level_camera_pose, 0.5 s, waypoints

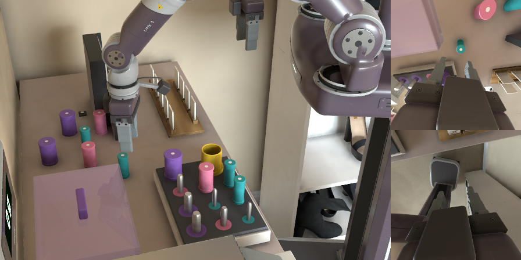R 134 595 1312, 1 100 0, -28 0 96, 56. L -153 719 1036, 2 100 -1, 9 1 100, 49. Base. Camera 1616, 0 56 83, 100 0 0
R534649578501600500472500596056 L462680509502600499509501600049 B500500500

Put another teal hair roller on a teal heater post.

L457684512501600500510500600049 B501500500
